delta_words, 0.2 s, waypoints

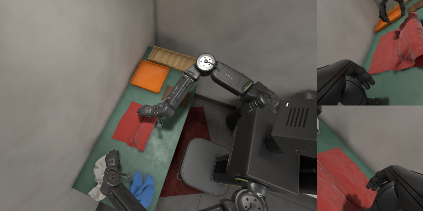R -87 894 309, -15 99 4, -95 -15 26, 43, tips 13 10 105, 18 63 105, 4 68 105, -10 67 102, -23 69 92. L -229 912 76, -3 99 15, 26 16 -95, 26, tips 13 -20 104, 18 -58 105, 3 -59 106, -11 -58 102, -23 -61 92. Base. Camera 1783, 0 92 39, 100 1 0

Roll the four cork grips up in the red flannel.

R left 18 up 1 away 21 tipnear 1 cw 1 tipright 2 close 16t500510500i500495500m500490500r500495500l500491500 L left 7 up 6 away 23 tipnear 2 ccw 11 tipright 1 open 1t500500500i500500500m500500500r500500500l500500500 B500500500
